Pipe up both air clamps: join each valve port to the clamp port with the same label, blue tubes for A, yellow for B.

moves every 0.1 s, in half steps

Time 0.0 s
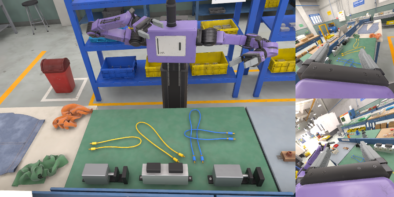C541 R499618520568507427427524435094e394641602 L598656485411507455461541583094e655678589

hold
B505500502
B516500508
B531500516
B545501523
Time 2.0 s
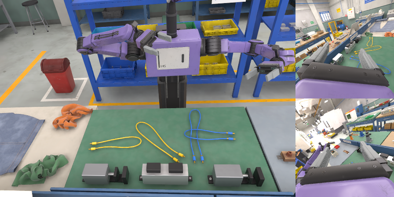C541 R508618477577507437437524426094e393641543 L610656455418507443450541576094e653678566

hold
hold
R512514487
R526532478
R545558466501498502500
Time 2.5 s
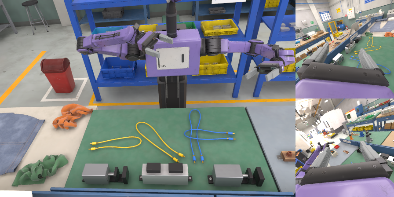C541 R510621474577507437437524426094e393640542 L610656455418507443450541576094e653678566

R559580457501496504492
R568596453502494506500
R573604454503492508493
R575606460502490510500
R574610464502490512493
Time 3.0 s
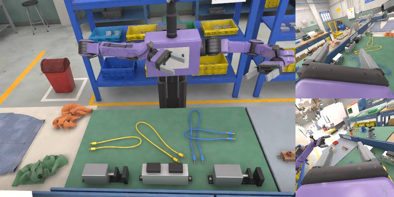C541 R526642465580512441440521423071e401637526 L610656455418507443450541576094e653678566

R573612467503488514500
R573614467504488516492
R571614467504486516500
R571614467502486516493
R570614465502484516500
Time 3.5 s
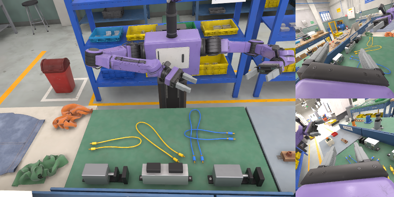C541 R542667458583523450446517418057e413642506 L610656455418507443450541576094e653678566

R572614465502484516492
R572614463502484518500
R572612463502484518493
R571612461501482519500
R571610461501480521492
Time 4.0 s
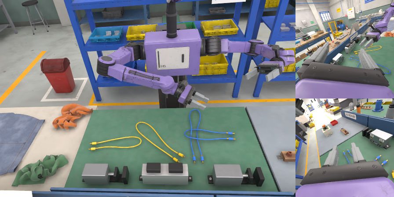C541 R558692450585535461455512411033e431648493 L610656455418507443450541576094e653678566

R571612461500478523500
R570612464499476526493
R567610467498472529500
R564604470496470529500
R559598474496470529500
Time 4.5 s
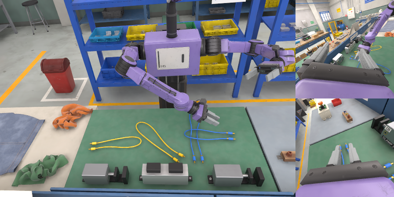C541 R573716443583551479473504404027e458647487 L610656455418507443450541576094e653678566

R554592478496474525500
R543574484497484516500
R533554490496492508500
R517530494
R507512495498500501500
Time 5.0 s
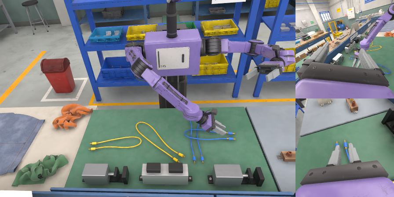C541 R581730441580559486483500401027e477652488 L610656455418507443450541577094e653678566

hold
hold
hold
hold
R510510498
R525522497
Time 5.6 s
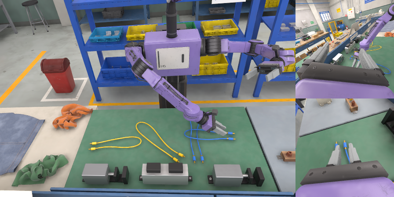C541 R582731441580559486482500402027e478653488 L610656455418507443450541577094e653678566

R538536494
R545544494
R540546494
R531542497
R520536497
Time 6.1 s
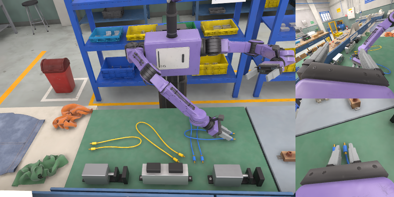C541 R590740440580559486483500402027e488663490 L611656455418507443450541577094e653678566

R512530498
R506520498
hold
hold
R500500500500500500474
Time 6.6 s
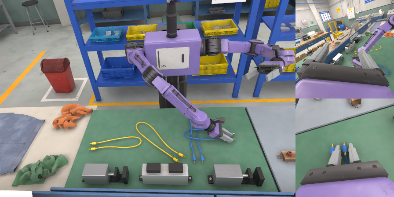C541 R591743439580559486483500402027e490667491 L610656455418507443450541577094e653678566

hold
hold
hold
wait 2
R500478500
R498454501
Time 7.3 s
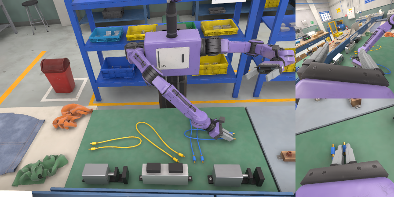C541 R591741439580559486483500402013e490667491 L610656455418507443450541577094e653678566

R492418496500502500500
R483400494500504500500
R465400487500516500500
R449416483501530502500
R439440478501540502500
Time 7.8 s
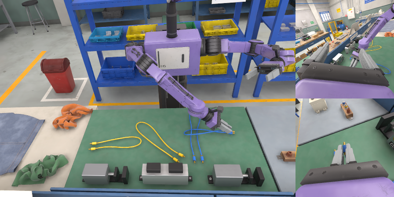C541 R585722437577559476471500404013e484649491 L610656455418507443450541577094e653678566

R435458475503544501500
R432474472500546500500
R428482471500546500500
R421486472500548500500e461466504
R416488469501548502500e469466507
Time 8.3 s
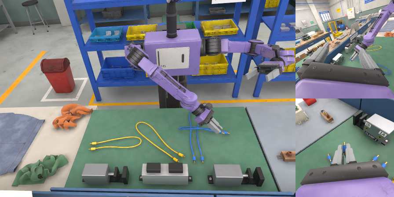C541 R569717431565559452440500420013e474638491 L610656455418507443450541577094e653678566

R412492469501548502500e474468510
R409496468501546502500e476472509
R408500466501546502500
R408500466500546500500
R408502466500548500500
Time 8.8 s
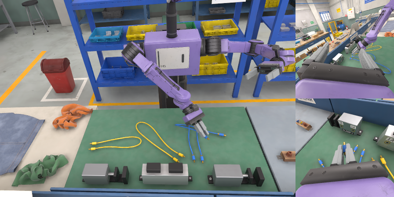C541 R552716424546560434418500443013e468632492 L610656455418507443450541577094e653678566

R409504468500548500500
R414508468503548501500e505488507
R418510468503546501500e513492506
R424514468501546502500
R429516469501546502500
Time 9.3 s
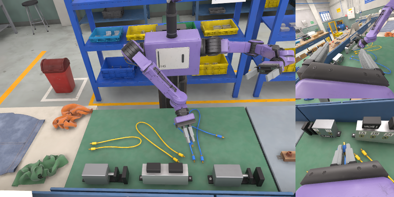C541 R533718416521560423403500474013e468630494 L610656455418507443450541577094e653678566

R432524466500548500500
R436532460500546500500
R445552450500536500500
R459566441500522500500
R474566446500510500500
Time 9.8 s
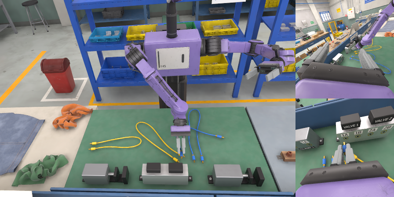C541 R520728405496561421400500505013e472639490 L610656455418507443450541576094e653678566

R487552458
R496530478
R499514492
hold
hold
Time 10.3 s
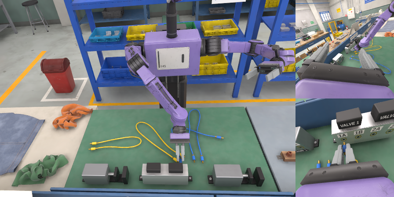C541 R519734401496560420400500506013e473647488 L610656455418507443450541576094e653678566

hold
R500500494
R500498489500502500500
R500498483
R499500481
R498500477
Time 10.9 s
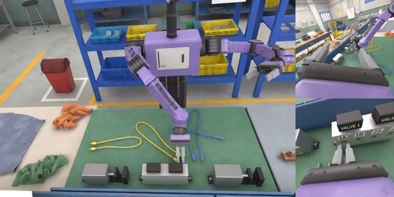C541 R519733399495561421400500506013e474648488 L610656455418507443450541576094e653678566

R498500477
R498500477
R498500471
R497500469
R497500469
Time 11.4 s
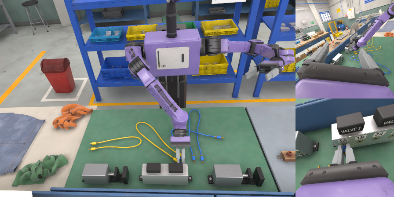C541 R519734396495562422400500507013e474651487 L610655456418507443450541576094e653678566

R496500467
R496500467
hold
hold
hold
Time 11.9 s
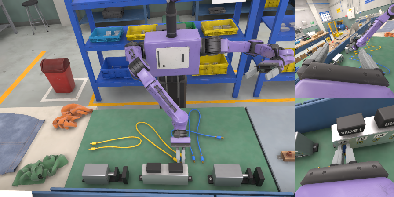C541 R519734395495562422400500507013e474652487 L610655456418507443450541576094e653678566

hold
hold
R496498484e505496502
R497498492
R498498501
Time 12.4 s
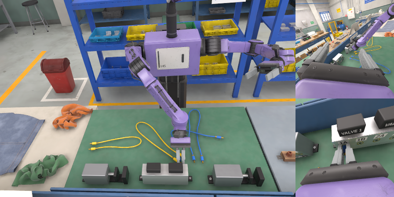C541 R519734395495562421400500506013e475651487 L610656456418507443450541576094e653678566

R500498504
R500498506
hold
hold
hold
R501500504500500500511
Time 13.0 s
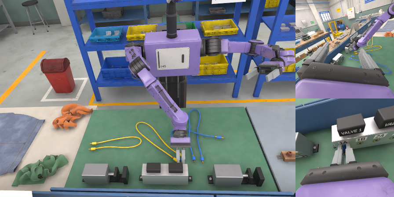C541 R519734395495561421400500506013e475650487 L610656455418507443450541577094e653678566

R501500502
R500500500
hold
hold
hold
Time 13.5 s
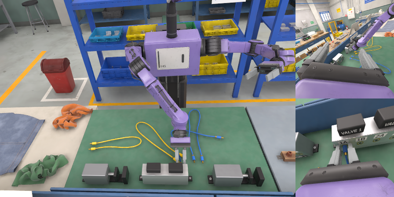C541 R519734395495561421400500506024e475650488 L610656455418507443450541576094e653678566

R500500500
hold
hold
R501486515 L484514497500498500500
R499470532 L467530491502494499500
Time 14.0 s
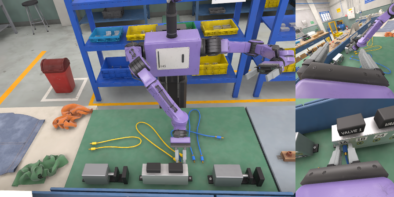C541 R519733395495561421400500506024e475650488 L610656455418507443450541576094e653678566

R493448556500498500500 L447554483506484498500
R481436571500494500500 L437568474509474497496
R468438576500482500500 L439574467511464496500
R454448572503470501500 L448568462513460495496
R444458568503462501500 L458560460513458495500
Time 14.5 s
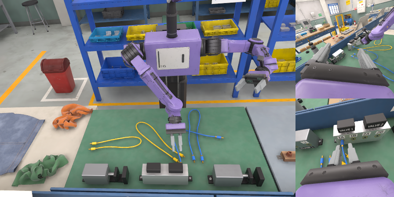C541 R514722409502560420400500497024e465632492 L598670449431513429437537568086e653677569

R437462566502460499500 L466552459514458497500
R448474551502468499500 L474534471508470499500e510430481
R471486530 L484516487e508442486
Re481494507 L494504496e502454493
Le499462498
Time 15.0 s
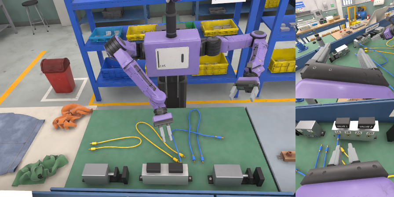C541 R505716419518561423403500478024e448624498 L593677444446518418425534557086e655664567

R502500499
Re498500501 Le499472498
hold
Le497468499
Re507496502
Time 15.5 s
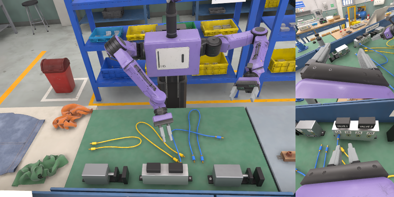C541 R505716419518561423403500478024e448625498 L593677443446518418425534557086e655658566

hold
Le499482498
hold
Le497476497
hold
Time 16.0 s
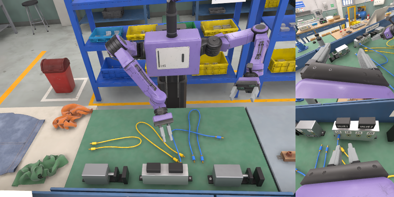C541 R505716418518561423403500478024e448624498 L594677443446518418425534557086e654654566

Le497478497
hold
Le497480497
R491498505500498500500 L497504497502496499495
R463486527500488500500 L485520482506482500500
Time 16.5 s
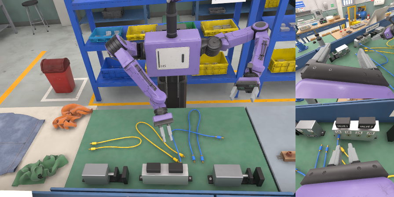C541 R505716419518561423403500477024e448624498 L594677443446518418425534556081e654650565

R433474550500478500500 L470538466511470500496
R410466569500472500500 L455548459513460501500
R404466574500470500500 L446552458515456501496
R402468575502472499500 L441550462513454501500
R404468574502474499500 L440550469514454503496
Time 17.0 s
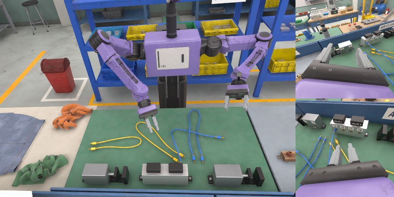C541 R490711430530561427407500462024e423620513 L586686436467525409413529540073e656662549

R404468574502478499500 L438550476513454506500
R410470569500480500500 L439544486513458506500e462566373
R439480548e450500583 L457530494508470504500
Re469510543
R492498507503498501500e478520515 L496504500
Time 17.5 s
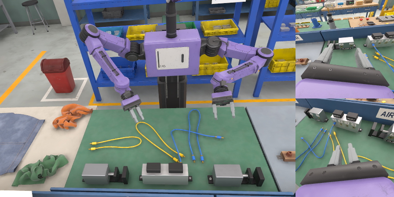C541 R471704444540561432414500449024e407620533 L574695432493533406404524515069e650674527

Re477526508
R502500499e473532508
Re470540507
Re467548508
Re462554512
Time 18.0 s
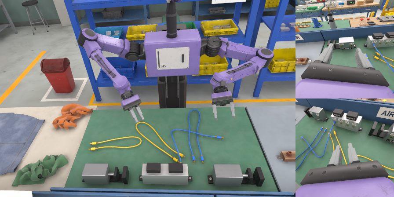C541 R471705444540562433414500449024e401628535 L574695432494533406404524515069e650674526

Re462564512
Re462572512
Re462578514
Re468580512
R495500504e472580517 L496502501500498500495
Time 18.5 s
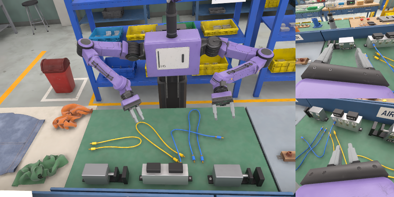C541 R471705444540562433414500449024e393643537 L574695432494533406404524515069e650674526

R465490521500496500500e466592559 L484514502505486502500
R431480545500492500500 L466528506508472505493
R408470562500490500500e475670641 L454536513511462507500
R403470572499488498500e505682639 L450536521511456507495
R404470570e527654620 L460536525512454508500
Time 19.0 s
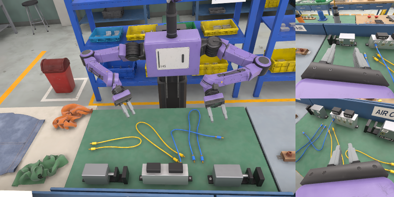C541 R460701451542562434416500446024e388673558 L569700433508537408402521501055e641680513

R411472565500494500500 L472536529510454511496
R430478552 L482536532510454511500
R448484538 L487534533510454511496
R467490521 L490532529510456511500
R484496508 L493530528509456512496
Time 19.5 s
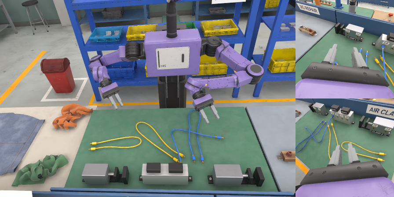C541 R443696463545562435418500443024e394689574 L563708440537546419407514466047e626681497

L496530525509454512500
L499528522507454512495e443448455
L498528518507454512500e442446459
L499526515507454512496e450448467
L499524513505454513500e450458474
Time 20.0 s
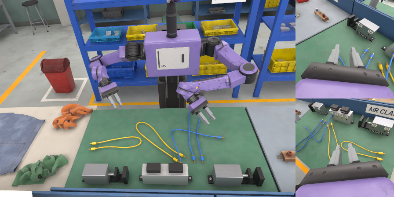C541 R442696463545562435418500443024e394690574 L562714444556554438423508437034e614671488

L500524511505456513496e454462479
L499524509503456514500e455474482
L499524509503456514496e463482486
L500524506501456515500e466494489
L502528506501456515500e474506493
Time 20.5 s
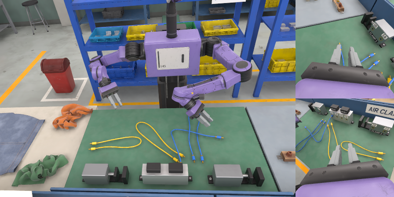C541 R442696463545562435418500443024e394690574 L562719446567561458444504417026e605665484

L508534504500456513500e483514495
L511542502500460513500e489524498
L516546498499472509500e498526501
L519542495e510526505
L516532496e508518504
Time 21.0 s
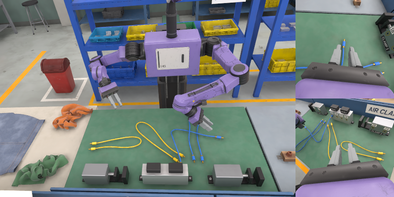C541 R442696463545562435418500443024e394690574 L565728446571567478470500404026e603670483

Le505510502
L502504499500500500500
hold
hold
L513508495
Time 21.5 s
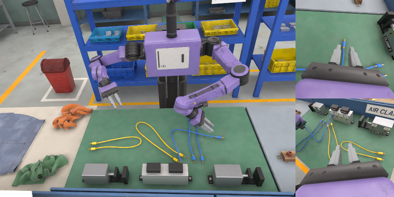C541 R442696463545562435418500443024e394690574 L566730446571567478471500404026e603671484

L525520493e515508505
L538534488e522514509
L542542487e525514510
R500500500 L538546488e521520509
L531542491
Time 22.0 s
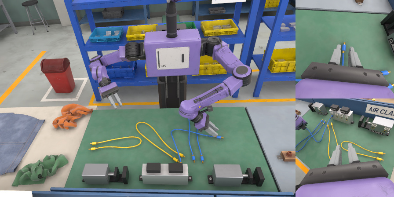C541 R442696463545562435418500443024e394690574 L573737444571567478471500404026e607674485

L521536494
L514530497
L508520497
hold
hold
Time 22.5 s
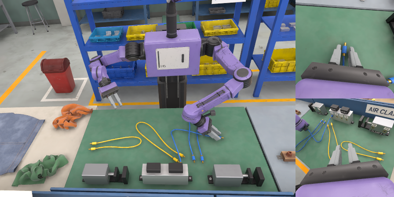C541 R442696463545562435418500443024e394690574 L576743443571567478471500404026e609677487

L500500500500500500474
hold
hold
hold
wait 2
L500478500
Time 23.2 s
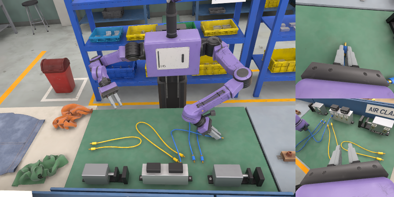C541 R442696463545562435418500443024e394690574 L576743443571567478471500404012e609677487

L499454498
L496426489500508500500
L492416479500518500500
L490428467501530502500
L488450462501538502500
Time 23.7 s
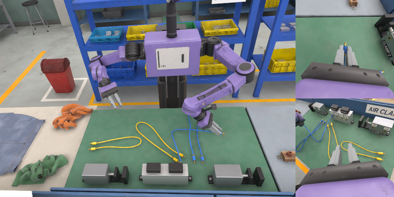C541 R442696463545562435418500443024e394690574 L575730440568567472462500407012e611669486

L487470458501544502500
L486480456500546500500
L485488454500548500500
L482490451500548500500
L481492449501548502500
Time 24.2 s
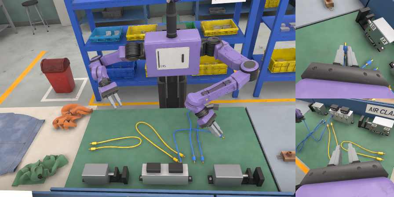C541 R442696463545562435418500443024e394690574 L572725430555568451433500425012e617669489

L479494448501548502500
L479498448501548502500
L479500448501548502500
L479502448501548502500e527528520
L479502450501548502500
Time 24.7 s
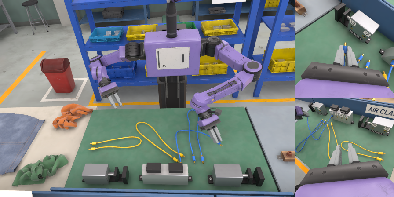C541 R442696463545562435418500443024e394690574 L567724419534569436412500453012e622672492

L480506452501548502500
L483506453500548500500
L481510456501550502500
L482514458501548502500
L483522455501544502500
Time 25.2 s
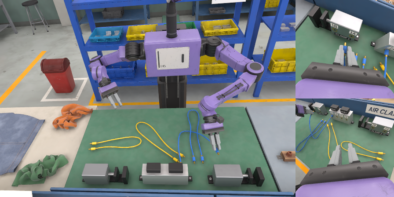C541 R442696463545562435418500443024e394690574 L563726409512569429401500484012e626677496

L484532451500538500500
L489538453500526500500
L492540462
L496528478
L498516490
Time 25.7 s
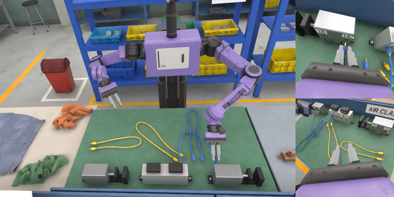C541 R442696463545562435418500443024e394690574 L561733399496570428400500506012e624680495

hold
hold
hold
hold
hold
L500500494502500499500
